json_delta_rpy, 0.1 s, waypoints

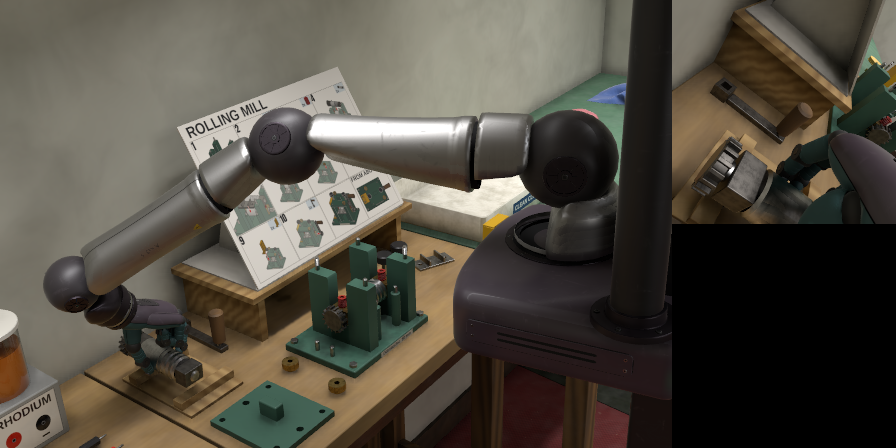R 650 131 59, -1 -7 -100, -17 -98 7, 32, tips 15 23 124, 25 70 125, 7 71 125, -10 43 56, -22 42 51. Camera -195 950 798, 48 -77 -42, -86 -50 -6

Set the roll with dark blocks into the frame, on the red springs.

{"arm": {"position": {"x": -40.0, "y": -29.1, "z": 46.6}, "rotation": {"roll": 0.3, "pitch": 0.6, "yaw": 11.4}, "grip": 0.18, "thumb": {"thumb_x": 3.7, "thumb_y": 36.3, "thumb_z": -14.2}, "index": {"index_x": -3.0, "index_y": -19.7, "index_z": -5.9}, "middle": {"middle_x": -1.7, "middle_y": -16.7, "middle_z": -6.5}, "ring": {"ring_x": -0.1, "ring_y": 0.3, "ring_z": -0.2}, "little": {"little_x": 1.2, "little_y": -1.8, "little_z": 1.5}}}
